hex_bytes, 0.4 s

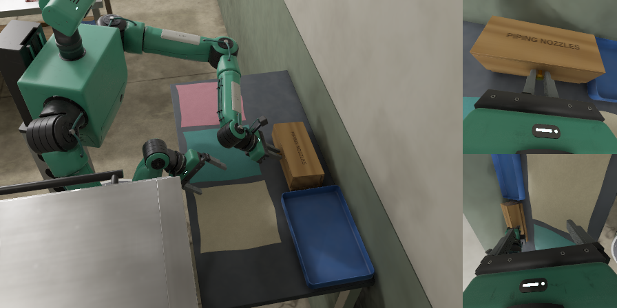R -70 1134 890, 71 69 12, -65 71 -25, 110. L 153 1204 1053, 76 63 15, 18 2 -98, 18. Base. Camera 2126, 0 75 66, 100 0 0

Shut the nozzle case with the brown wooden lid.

8008008008008008000007CA7FE83E800800800DD9800800800
